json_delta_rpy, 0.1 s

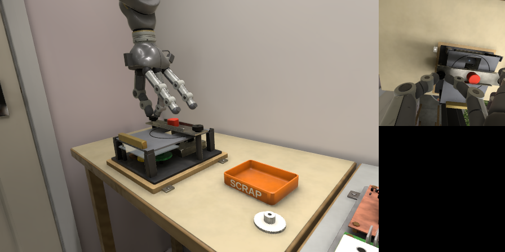R 586 60 924, 0 -2 -100, -13 -99 2, 12, tips 0 -19 176, 30 124 157, 0 16 178, -30 125 157. Camera 138 -383 1028, 79 56 -25, 57 -82 -7

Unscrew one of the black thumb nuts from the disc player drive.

{"arm": {"position": {"x": -0.4, "y": 0.4, "z": 0.2}, "rotation": {"roll": 0.0, "pitch": -0.2, "yaw": -11.1}}}
